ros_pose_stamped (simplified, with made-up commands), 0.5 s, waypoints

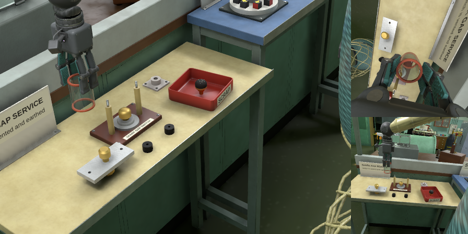R 767 213 201, 1 1 -100, 97 -24 1, 55. Base. Camera 11 1174 918, 38 -72 -58, -90 -43 -6
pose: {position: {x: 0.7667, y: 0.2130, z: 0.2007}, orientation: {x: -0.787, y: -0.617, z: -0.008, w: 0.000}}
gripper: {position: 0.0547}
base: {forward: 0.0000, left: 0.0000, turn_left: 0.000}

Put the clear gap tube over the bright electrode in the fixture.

pose: {position: {x: 0.7241, y: 0.1198, z: 0.1974}, orientation: {x: -0.787, y: -0.617, z: -0.004, w: 0.001}}
gripper: {position: 0.0507}
base: {forward: 0.0002, left: 0.0000, turn_left: 0.000}
